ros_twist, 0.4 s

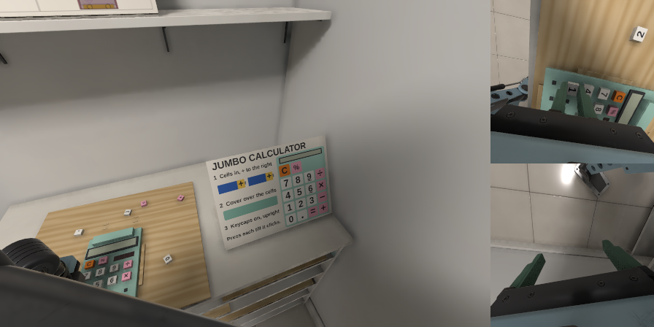R 40 -338 445, 1 0 -100, 62 79 0, 110. L 167 468 852, -6 11 -99, 87 50 1, 19. Base. Head 12 41. Camera 112 18 1439, 74 16 -66, 21 -98 0

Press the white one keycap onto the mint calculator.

right_twist: {linear: {x: 0.000, y: 0.000, z: 0.000}, angular: {x: 0.00, y: 0.00, z: 0.00}}
right_gripper: {position: 0.110}
left_twist: {linear: {x: -0.003, y: -0.004, z: -0.014}, angular: {x: 0.00, y: 0.00, z: 0.00}}
left_gripper: {position: 0.000}
cmd_vel: {linear: {x: 0.000, y: 0.000}, angular: {z: 0.000}}
head: {pan: 0.00, tilt: 0.00}
